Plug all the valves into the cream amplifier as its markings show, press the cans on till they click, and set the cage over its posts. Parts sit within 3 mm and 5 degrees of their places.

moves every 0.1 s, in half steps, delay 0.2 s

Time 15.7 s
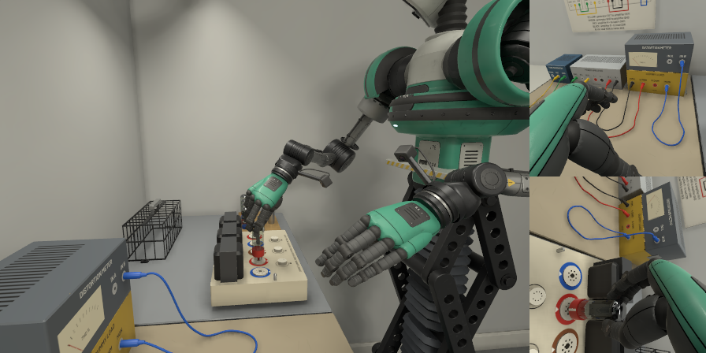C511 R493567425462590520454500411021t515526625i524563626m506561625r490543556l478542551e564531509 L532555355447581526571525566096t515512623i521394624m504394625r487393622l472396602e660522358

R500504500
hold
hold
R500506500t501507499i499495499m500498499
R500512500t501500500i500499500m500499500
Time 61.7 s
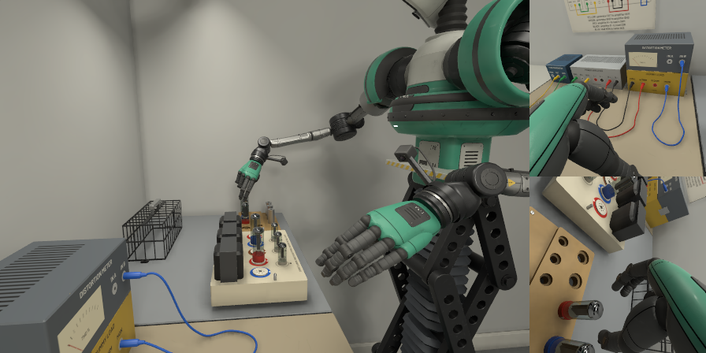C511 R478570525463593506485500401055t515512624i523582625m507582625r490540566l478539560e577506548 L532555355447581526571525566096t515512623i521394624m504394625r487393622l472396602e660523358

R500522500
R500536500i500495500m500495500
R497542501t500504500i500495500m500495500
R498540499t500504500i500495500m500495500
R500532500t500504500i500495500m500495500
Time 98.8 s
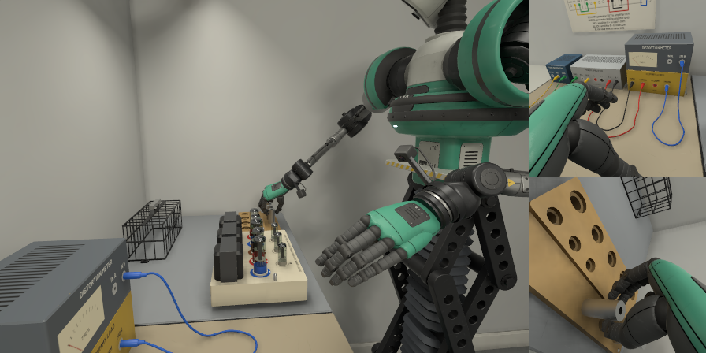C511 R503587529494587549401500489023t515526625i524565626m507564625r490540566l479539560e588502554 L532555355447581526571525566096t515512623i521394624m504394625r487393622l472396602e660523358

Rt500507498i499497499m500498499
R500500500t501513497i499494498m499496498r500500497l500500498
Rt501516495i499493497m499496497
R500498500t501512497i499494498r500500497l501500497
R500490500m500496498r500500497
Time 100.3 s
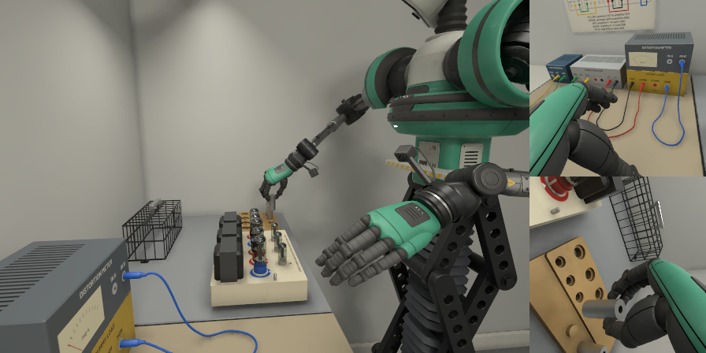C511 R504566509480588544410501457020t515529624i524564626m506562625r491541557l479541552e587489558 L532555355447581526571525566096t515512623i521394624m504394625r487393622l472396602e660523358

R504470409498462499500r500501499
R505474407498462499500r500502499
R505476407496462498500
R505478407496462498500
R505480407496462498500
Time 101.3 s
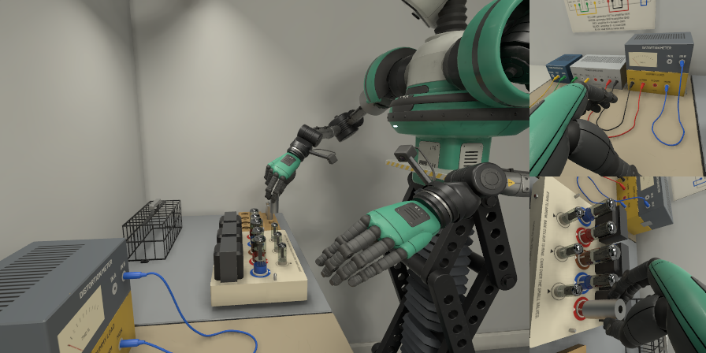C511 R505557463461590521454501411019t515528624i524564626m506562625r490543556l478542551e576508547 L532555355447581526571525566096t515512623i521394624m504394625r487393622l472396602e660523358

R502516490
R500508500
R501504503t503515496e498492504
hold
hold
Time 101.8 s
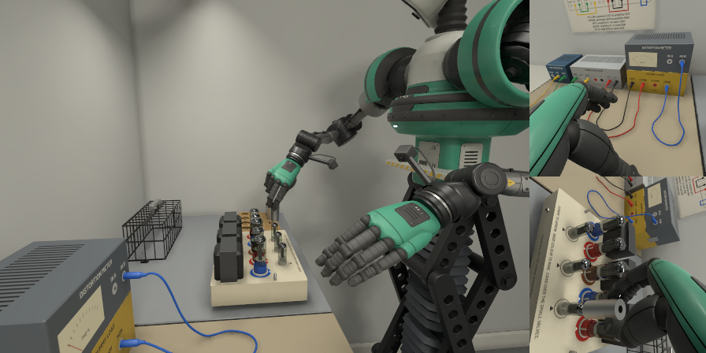C511 R506561459461590518459501409019t515528624i524564626m506562625r490543556l478542551e575510545 L532555355447581526571525566096t515512623i521394624m504394625r487393622l472396602e660523358

hold
hold
R497502501498498499500
R497504501499498497500
R496506500500500496500
R498506499500500494500
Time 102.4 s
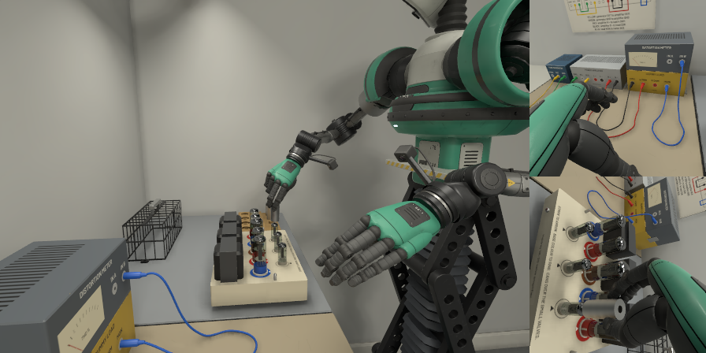C511 R505561459461590517460500408019t516528624i524564626m506561625r490543556l478542551e575509545 L532555355447581526571525566096t515512623i521394624m504394625r487393622l472396602e660523358

R498510499500500496500
R500516500
R500524500
R500530500
R501534498
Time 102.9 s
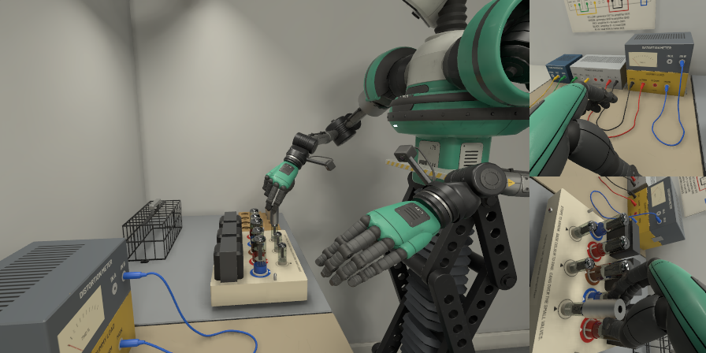C511 R505564459464592517460501409019t516528624i524564626m506561625r490543556l478542551e574510544 L532555355447581526571525566096t515512623i521394624m504394625r487393622l472396602e660523358

R500536500
R500532500
R500526500
R503518499
R502512501
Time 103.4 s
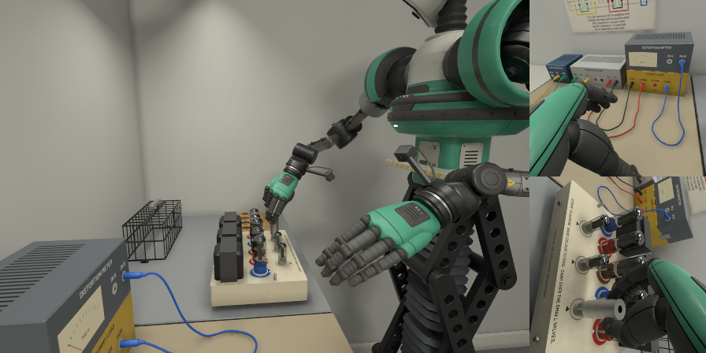C511 R505573459464592517460501408019t516528624i524564626m506561625r490543556l478542551e576513542 L532555355447581526571525566096t515512623i521394624m504394625r487393622l472396602e660523358

R500508500
R500508500
R500506500
hold
hold
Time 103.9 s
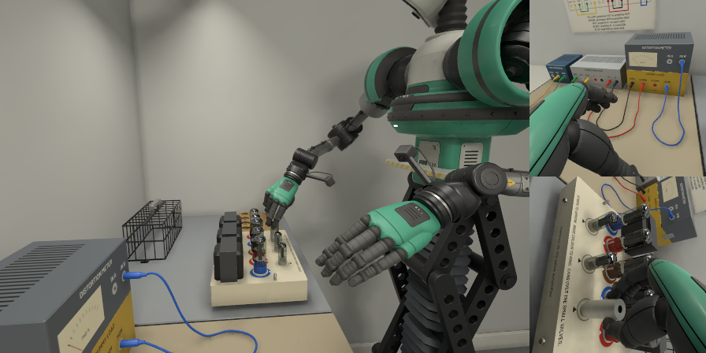C511 R505575459464592517460501408019t516528624i524564626m506561625r490543556l478542551e576514542 L532555355447581526571525566096t515512623i521394624m504394625r487393622l472396602e660523358

Rt501515496m500495498
hold
R500500500t500507498i499495498m500498499
R500504500t501500500i500500501m500499500
R500506500t500499500i500501500m500501500
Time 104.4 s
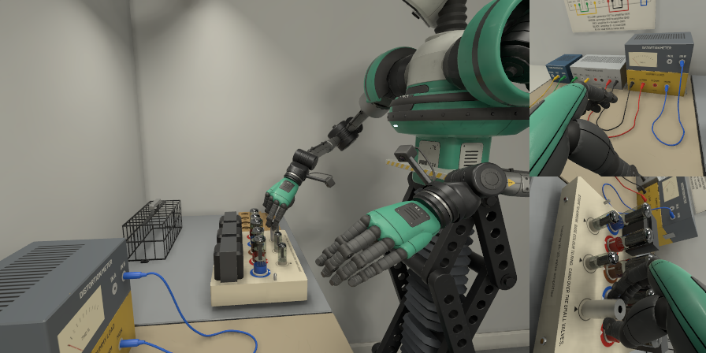C511 R505576459464592517460501408019t515528624i524564626m506562625r490543556l478542551e576514542 L532555355447581526571525566096t515512623i521394624m504394625r487393622l472396602e660523358

Rt500499500i500501500m500502500
R500500500t500499500i500502500m500502500
Rt500498500i500503500m500503500
Rt500494500i500507500m500508500r500499504l500499503
Rt500496500i500505499
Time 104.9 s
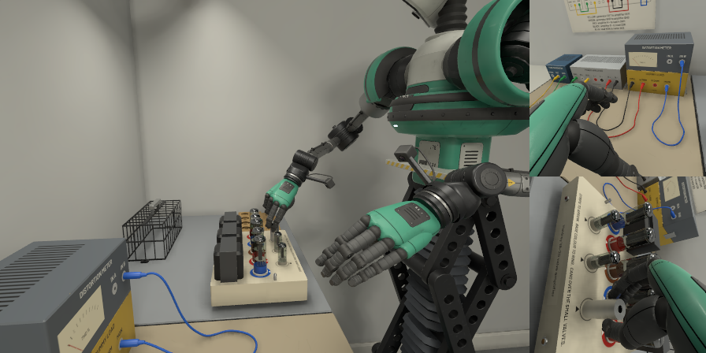C511 R505577459464592517460501408025t515525624i524567626m506565625r490543556l478542551e576515542 L532555355447581526571525566096t515512623i521394624m504394625r487393622l472396602e660523358

R500490500r500497504l501498506
R501474503497500497500i500501500r500499505
R501462507496500494500r500499505l500500503
R504460512497500492500r500500504l500500502
R510470519497500492500
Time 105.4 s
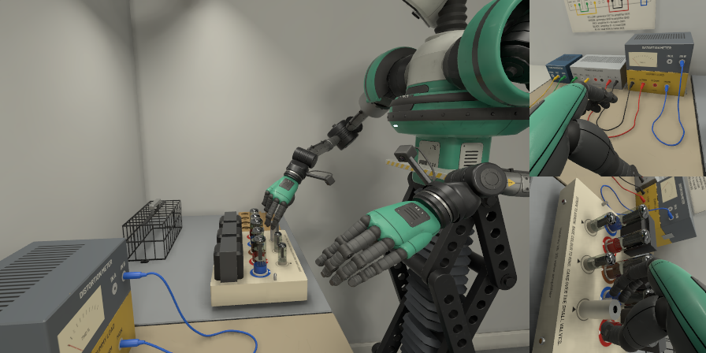C511 R505572459465592516460500408036t515521624i524572626m506572625r490540563l479540558e576512543 L532555355447581526571525566096t515512623i521394624m504394625r487393622l472396602e660523358

R514484529497500492500
R514498529r500500501l500500501
R508506516
R503514503501500498500
R500522500
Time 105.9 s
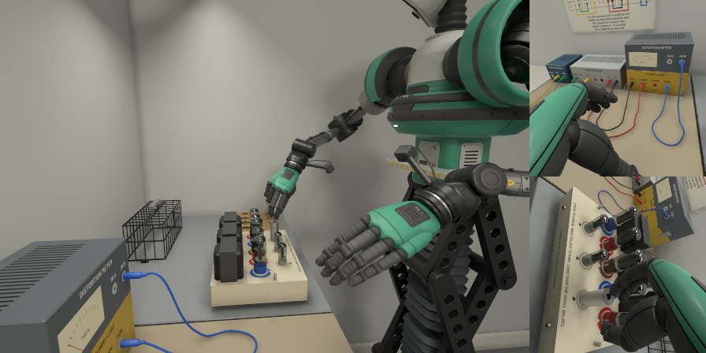C511 R508569465470594514460501408036t515521624i524572626m506572625r490540566l478539559e577506548 L532555355447581526571525566096t515512623i521394624m504394625r487393622l472396602e660523358

R500526500
R501530503
R500532504
R501530507i501504501
Ri502506502
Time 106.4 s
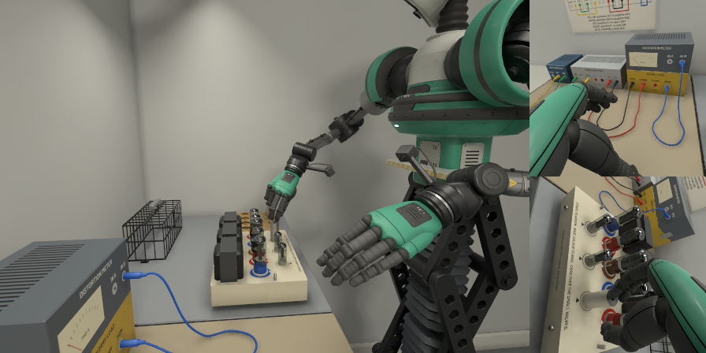C511 R508571463469594512460499408033t515521624i522568624m506572625r490540566l478539559e578507547 L532555354447581526571525566096t515512623i521394624m504394625r487393622l472396602e660523358

Ri503507502
Ri503508503
Rt500497500i504512503m500503500
R503518510t500492500i504520502m500509500
R503504510506502496500t500492500i504522502
R499478513505508498500i504523501
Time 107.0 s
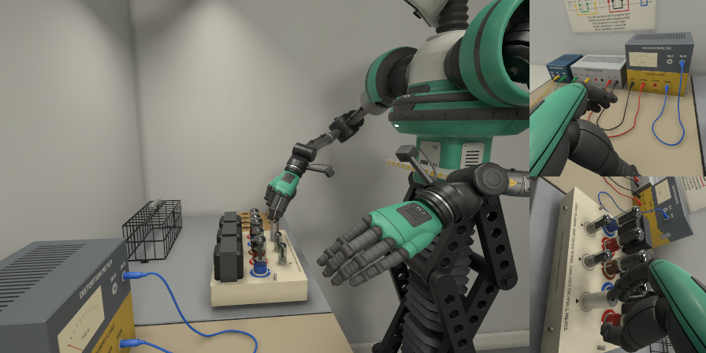C511 R508571464469594512460498408040t515518624i523570624m506576625r490540566l478539559e578507548 L532555355447581526571525566096t515512623i521394624m504394625r487393622l472396602e660523358

R495452517504514500500i504521501
R493444538506524502500i501506500
R494456562507532503500i498492500
R496474580507536503500i497489500
R493486588506536502500i498492499
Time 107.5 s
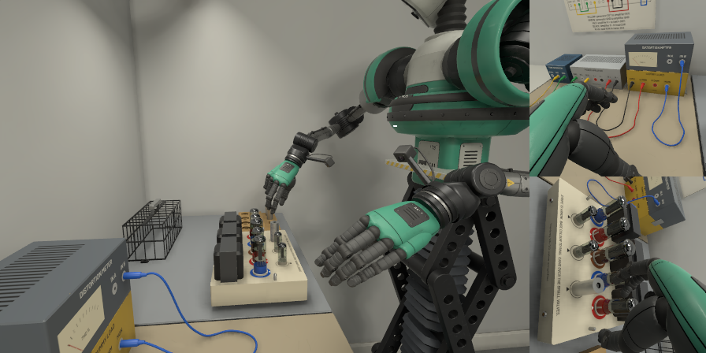C511 R507562472472594520446502416057t515513624i526589626m506581625r490540566l478539559e580500552 L532555354447581526571525566096t515512623i521394624m504394625r487393622l472396602e660523358

R490494589506538502500i499496500
R489498586506538502500
R491502585506536502500
R491506585507536503500
R491508587507536503500
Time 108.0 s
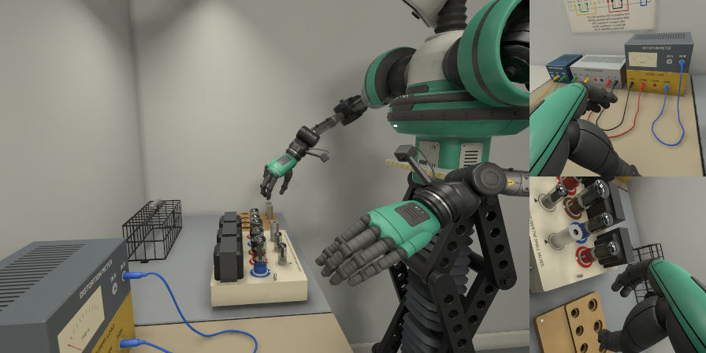C511 R506560495478592532422503437053t515513624i524581626m506581625r490540566l478539559e585487558 L532555355447581526571525566096t515512623i521394624m504394625r487393622l472396602e660523358

R491512587506536502500
R491514587506536502500
R491516585507538503500
R491520585507538503500
R490524582506536502500
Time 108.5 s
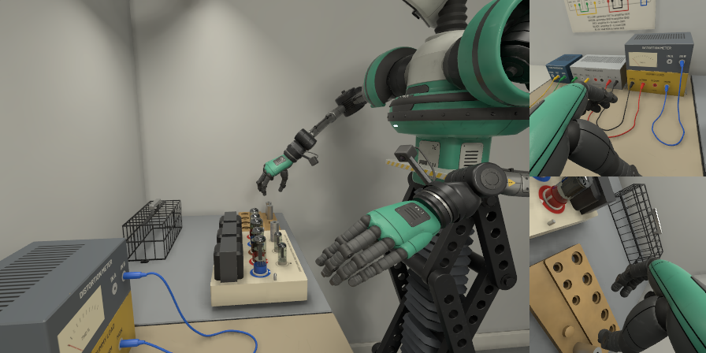C511 R504563517487590542406503466053t515513624i524581626m506581625r490540566l478539559e586480560 L532555355447581526571525566096t515512623i521394624m504394625r487393622l472396602e660523358

R490530582506536502500
R492534579507536505500
R494544569507536505500
R493552553506532502500
R496546531504522502500
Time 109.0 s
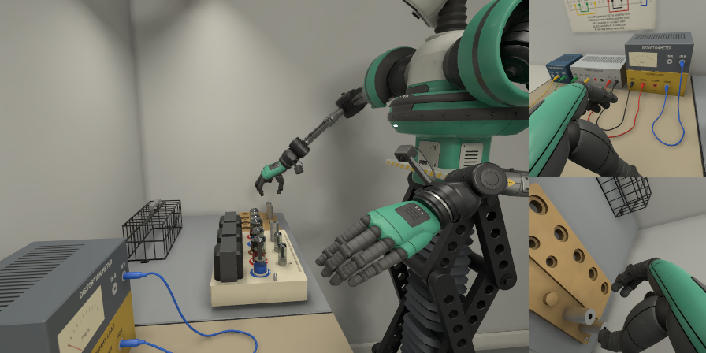C511 R502570538499587549400501497053t515513624i524581626m506581625r490540566l478539559e587485559 L532555355447581526571525566096t515512623i521394624m504394625r487393622l472396602e660523358

R498532510
R500516500
hold
hold
R500512500t500502500i500497500m500497500
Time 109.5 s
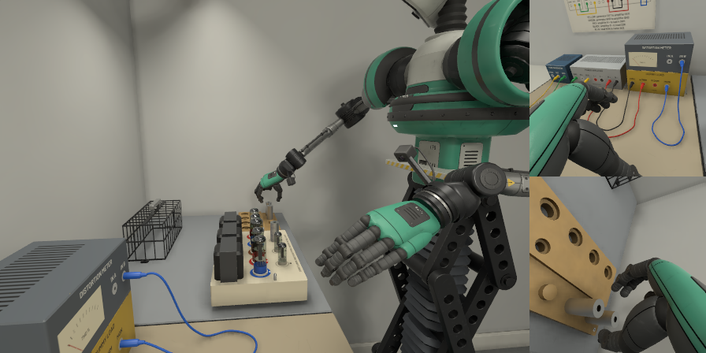C511 R502578542503587550400500507053t515513624i524581626m506581625r490540566l478539559e587492557 L532555355447581526571525566096t515512623i521394624m504394625r487393622l472396602e660523358

R500524500t500505500i500495500m500495500
R502534501i500495500e497520492
R500534500t500504500i500494500m500495500
R500530500t500504500i500494500m500495500
R501524498t500504500i500494500m500495500
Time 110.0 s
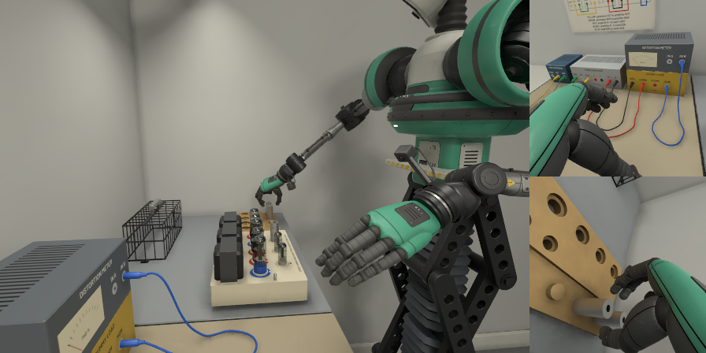C511 R502584542503586550400500507042t515517624i524574626m506575625r490540566l478539559e586496555 L532555355447581526571525566096t515512623i521394624m504394625r487393622l472396602e660523358

Rt500504500i500494500m500495500
R501504498t500504500i500494500m500495500
Rt500504500i500494500m500495500
R500500500t499504500i500493499m500495500
Rt499505500i500493499m500495500
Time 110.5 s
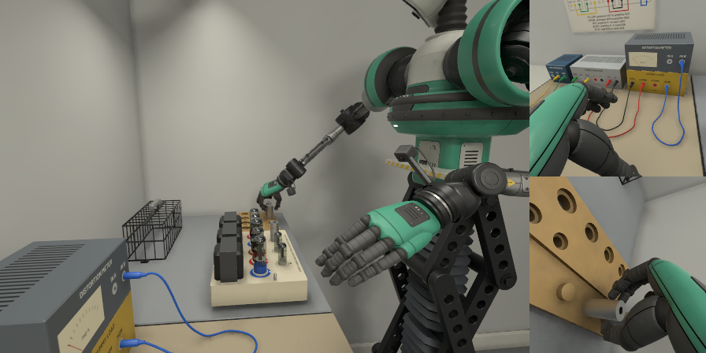C511 R502587542503586550400500507027t516523624i524565626m506567625r490540566l478539559e586499554 L532555355447581526571525566096t515512623i521394624m504394625r487393622l472396602e660523358

Rt499500500i500499500m500495500
Rm500495500
Rt501505499i499497499m500499499
Rt501512498i499494499m500498499r500500498l501500499
R500498500t501515497i499493498m500497498r500500497l501500497
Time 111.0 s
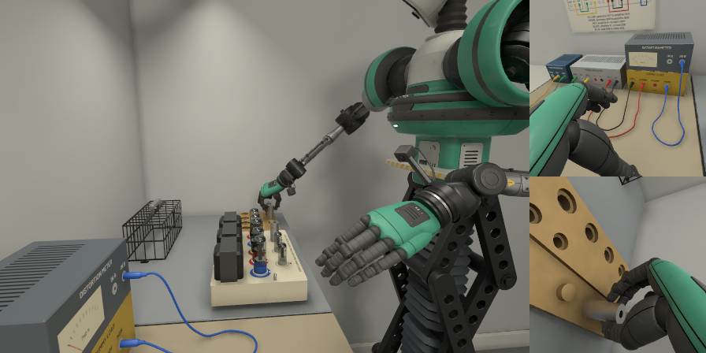C511 R502587542503586550400500507023t514524625i524562626m506561626r490540566l478539559e586499554 L532555355447581526571525566096t515512623i521394624m504394625r487393622l472396602e660523358

R500490500t501513497m500495498r500500497
R500478500r500500497l501500497
R500456494500494500500r500500497
R501438481498486499500r500500497l500500498
R504432454498476499500
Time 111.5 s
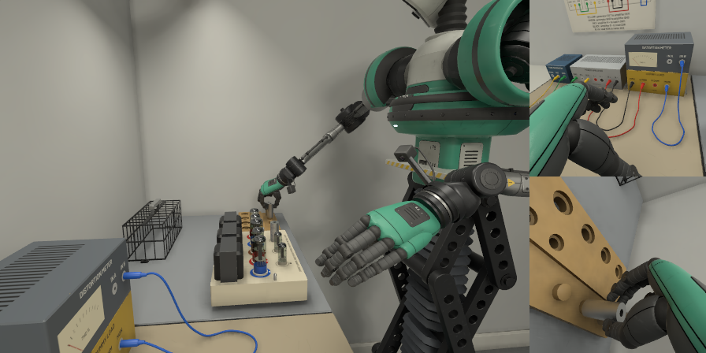C511 R502583541502587550400500505020t515527624i524562626m507562625r490540562l479540556e586495556 L532555355447581526571525566096t515512623i521394624m504394625r487393622l472396602e660523358

R507438425499468497500i499492498r500500497l500500498
R510446407499462497500t501514496i499492497m499494497l500501498
R510452401498460499500t502515496i498491497m499493497r500501498l500501498
R509458398496458498500t502516496i498491497l500501498
R507462397496460498500t502514497i498492498m500494498r499501499
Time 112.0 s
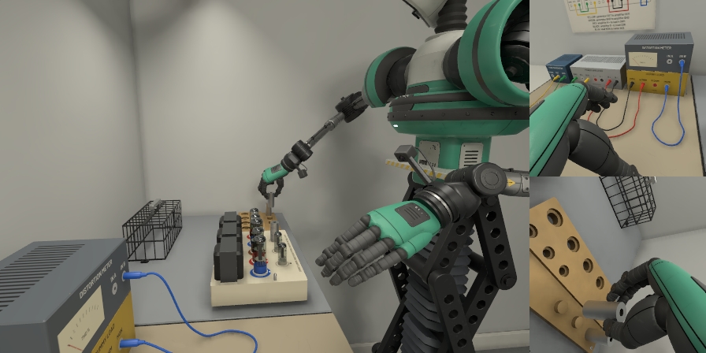C511 R503569526492587549402501481020t514527624i524561626m506562625r490540558l479540553e586487558 L532555355447581526571525566096t515512623i521394624m504394625r487393622l472396602e660523358

R507464397498460499500t502515496i499491497r499501499l500501499
R508468395498460499500t502513497i499492497m500495498
R510470396498460499500t502511497i499493497r500501499
R508472395496460498500i498494498r500502499
R508474395496460498500
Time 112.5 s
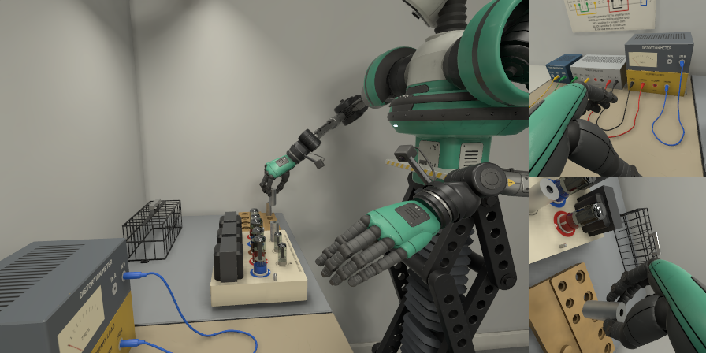C511 R505559496475588541416502445020t514527624i524561625m506562625r490542557l478542551e584492557 L532555355447581526571525566096t515512623i521394624m504394625r487393622l472396602e660523358

R508476395496460498500
R508480395496460498500i499493498
R508482395496460498500t501512497i499492498
R509486393498460499500t501511498i499493498
R509490393498460499500t501512497
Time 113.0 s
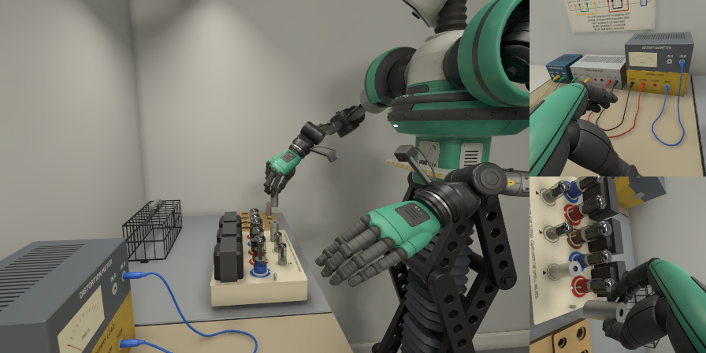C511 R506554469465589528440502420020t515526624i524561626m506562625r490543556l478542551e578504549 L532555355447581526571525566096t515512623i521394624m504394625r487393622l472396602e660523358

R507498393496460498500
R506508399496462498500i499493498
R506526421496468498500t502514497i499492498m500494498
R505540446497474501500t502515496i499491497
R502536473497486501500t502516496i498491497m499493497
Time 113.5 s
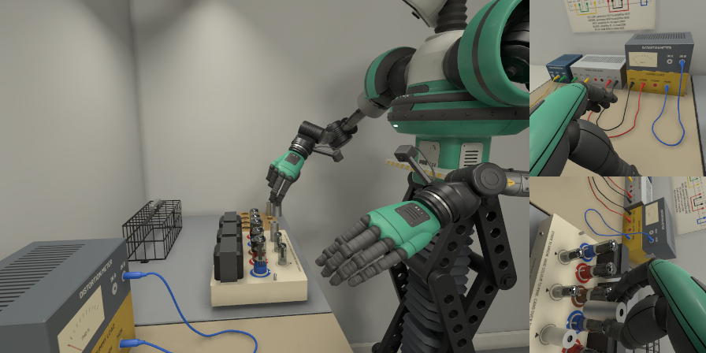C511 R507555443459590514470501405020t514526624i524561626m506562625r490543556l478542551e568515536 L532555355447581526571525566096t515512623i521394624m504394625r487393622l472396602e660523358

R501524492m499493497
hold
R501504503500500500500
hold
R500500500
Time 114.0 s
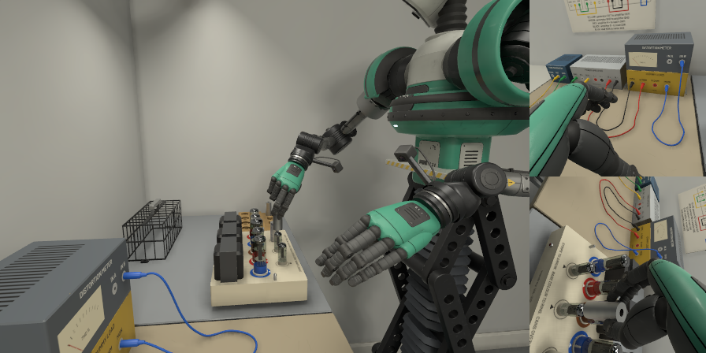C511 R508561440458590511476500403020t514527624i524561626m506562625r490543556l478542551e568517534 L532555355447581526571525566096t515512623i521394624m504394625r487393622l472396602e660523358

hold
R500500500
R501504498504500500500
R502506496506500500500
R500506496508500501500
R501510498506500500500
R501514498
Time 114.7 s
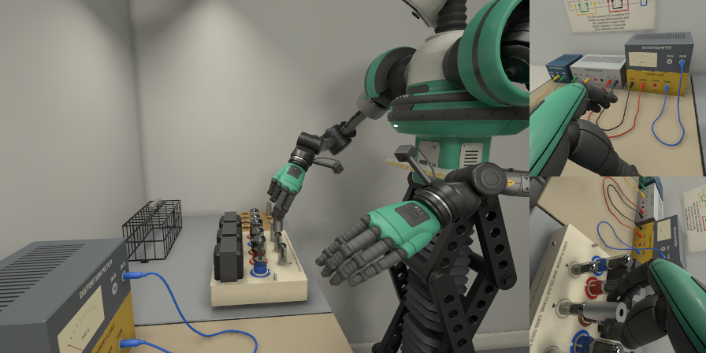C511 R508562440458590513476503403020t514527624i524561626m506562625r490543556l478542551e567518533 L532555355447581526571525566096t515512623i521394624m504394625r487393622l472396602e660523358

R503520499
R500526500
R500532500
R500536500
R500536500
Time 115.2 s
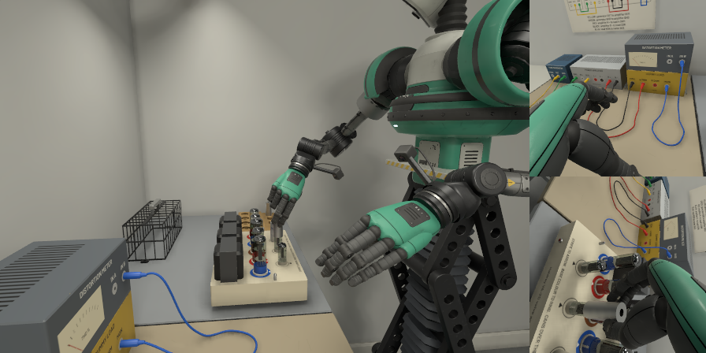C511 R508567440458589515476505403020t514527624i524561626m506562625r490543556l478542551e567520532 L532555355447581526571525566096t515512623i521394624m504394625r487393622l472396602e660523358

R500528500
R500520500
R502514501
R502512501
R500510500
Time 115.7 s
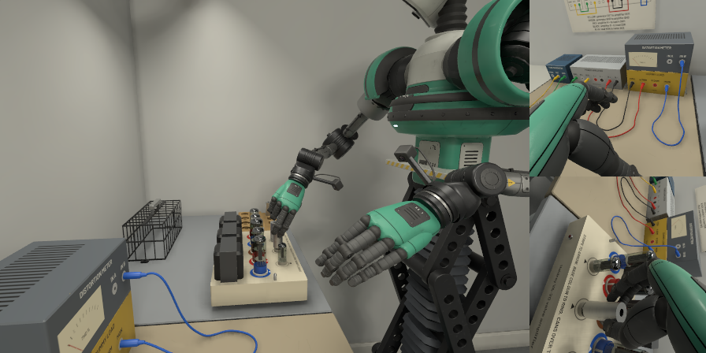C511 R508574440458589515476505403020t514527624i524561626m506562625r490543556l478542551e569522531 L532555355447581526571525566096t515512623i521394624m504394625r487393622l472396602e660523358

hold
R500502500
hold
R500500500
hold
R500500500t501512497i499493497m500495498
R500502500t500504499i500498499m500498499
R500506500t500499500i500501500m500501500
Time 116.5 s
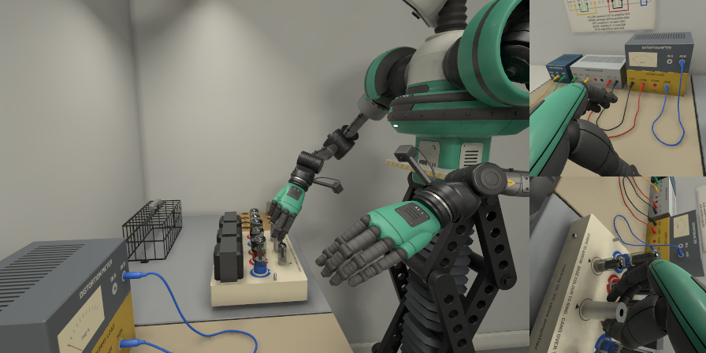C511 R508576440458589515476505403020t514527624i524561626m506562625r490543556l478542551e570522530 L532555355447581526571525566096t515512623i521394624m504394625r487393622l472396602e660523358

Rt500499500i500501500m500501500
Rt500499500i500502500m500502500
Rt500498500i500502500m500502500
Rt501495500i500507500m500506500r500499501l500499501
Rt501495500i500509500m500507500r500500503
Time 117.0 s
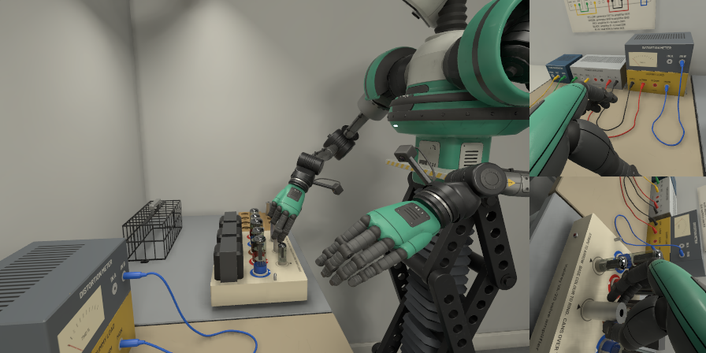C511 R508577440458589515476505403024t514524624i524563625m506564625r490543556l478542551e570522530 L532555355447581526571525566096t515512623i521394624m504394625r487393622l472396602e660523358

R500496500t501498500m500506500r500499504l501498505
R499482502500500496500t500501500r500497504l501499504e486488507
R500464504497500490500r500498505l501498503
R500458511496500488500t500501500r500500504l500500504
R501462518494500487500r500501503l500500504
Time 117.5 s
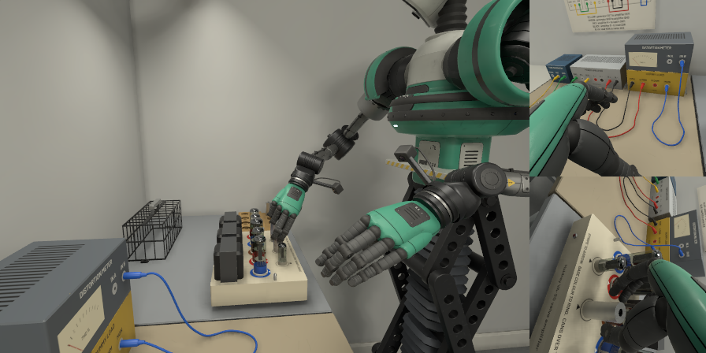C511 R508575440459590515476505403036t515521624i524572625m506572625r490540561l479540555e568520531 L532555355447581526571525566096t515512623i521394624m504394625r487393622l472396602e660523358

R503476529494500487500r500500502
R505490536496500488500r500500502
R502502527r500499501
R502510512
R501520503
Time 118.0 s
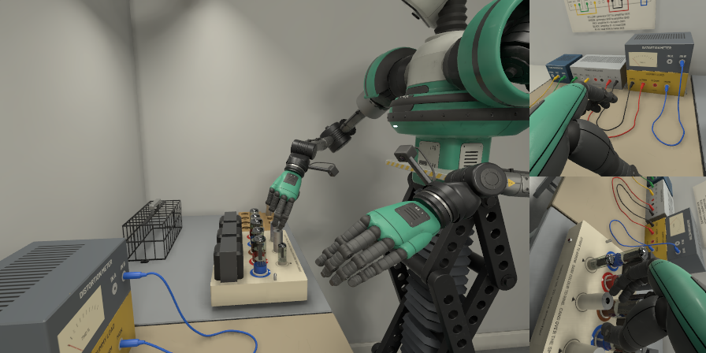C511 R509568445468594512477504403036t515521624i524572626m506572625r490541565l478539560e567515537 L532555355447581526571525566096t515512623i521394624m504394625r487393622l472396602e660523358

R500524500
R500528500
R501534503
R500534506
Ri501507502
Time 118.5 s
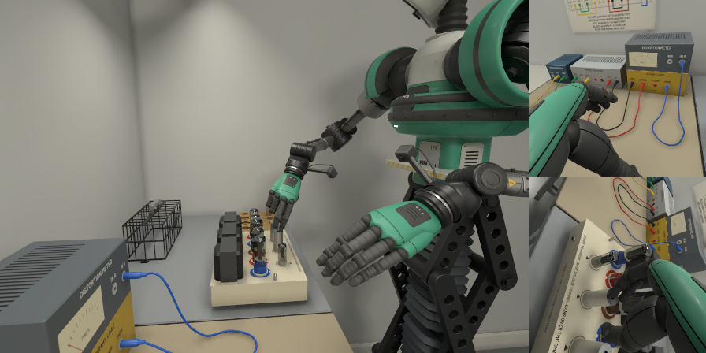C511 R509571445468594509477502403033t515521624i523567624m506572625r490540566l478539560e569515537 L532555354447581526571525566096t515512623i521394624m504394625r487393622l472396602e660523358

Ri502509503
Ri502510503
Ri503511504
R498532510i503513504
R498536510i503514504
